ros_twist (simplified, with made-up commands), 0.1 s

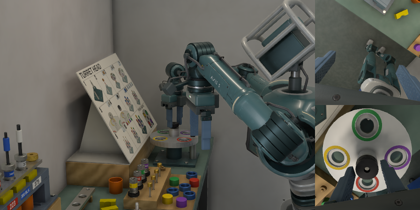R 452 -377 1136, 1 0 -100, -53 -85 -1, 47. L 279 320 1293, -1 0 -100, 34 -94 0, 110. Base. Camera 152 1551 1670, 18 -96 -23, -98 -18 -1

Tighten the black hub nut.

right_twist: {linear: {x: -0.002, y: 0.004, z: -0.005}, angular: {x: 0.01, y: -0.02, z: 0.08}}
right_gripper: {position: 0.029}
left_twist: {linear: {x: 0.000, y: 0.000, z: 0.000}, angular: {x: 0.00, y: 0.00, z: 0.00}}
left_gripper: {position: 0.110}
cmd_vel: {linear: {x: 0.000, y: 0.000}, angular: {z: 0.00}}
